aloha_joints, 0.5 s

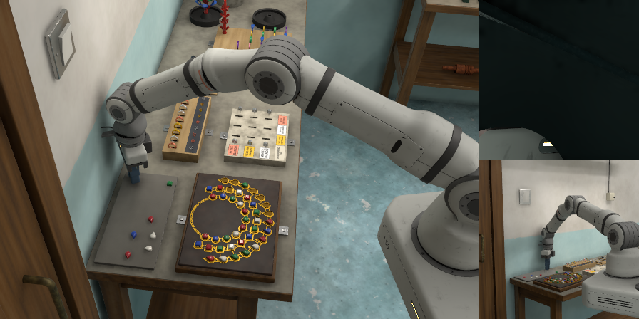R joints 32 67 58 1 52 -45, 671 -373 24, 4 -1 -100, 23 -97 2, 11. Torso joints 562. Base. Camera 597 565 995, -14 -70 -70, -99 16 3
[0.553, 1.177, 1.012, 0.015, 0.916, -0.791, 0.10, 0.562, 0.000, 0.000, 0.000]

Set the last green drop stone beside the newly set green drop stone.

[0.555, 1.118, 1.074, 0.011, 0.913, -0.697, 0.00, 0.562, 0.000, 0.000, 0.000]
